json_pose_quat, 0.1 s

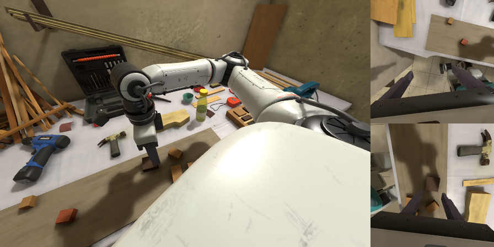R 358 -154 79, 0 0 -100, 86 -51 0, 62. L 330 330 225, 0 0 -100, 0 -100 0, 128. Base. Camera 125 -59 454, 48 -51 -71, -73 -68 0
{"right": {"position": [0.358, -0.154, 0.079], "rotation": [0.001, 0.869, 0.495, -0.002], "gripper": 0.062}, "left": {"position": [0.330, 0.330, 0.225], "rotation": [0.001, 1.000, -0.001, 0.002], "gripper": 0.128}, "base": [0.000, 0.000, 0.000]}

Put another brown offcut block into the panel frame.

{"right": {"position": [0.369, -0.131, 0.073], "rotation": [0.000, 0.869, 0.494, 0.001]}}
